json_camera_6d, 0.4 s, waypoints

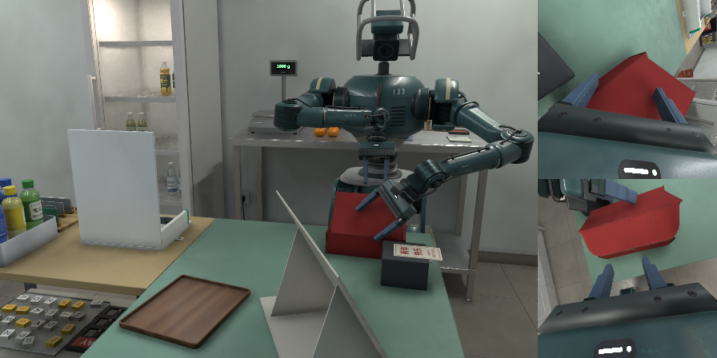R 333 3 1436, -10 95 -28, -96 -1 29, 50. L 282 121 1289, -68 64 35, -36 -71 61, 96. Base. Camera 559, -1 -96 -26
{"right": {"position": [0.333, 0.003, 1.436], "rotation": [-0.275, -0.300, -0.914, -0.956, -0.014, 0.292], "gripper": 0.050}, "left": {"position": [0.282, 0.121, 1.289], "rotation": [-0.638, -0.289, -0.714, -0.355, -0.712, 0.606], "gripper": 0.096}, "base": [0.000, 0.000, 0.000]}

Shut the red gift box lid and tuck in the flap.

{"right": {"position": [0.333, 0.027, 1.426], "rotation": [-0.231, -0.398, -0.888, -0.959, -0.060, 0.277], "gripper": 0.050}, "left": {"position": [0.286, 0.131, 1.289], "rotation": [-0.640, -0.289, -0.712, -0.355, -0.711, 0.607], "gripper": 0.096}, "base": [0.000, 0.000, 0.000]}
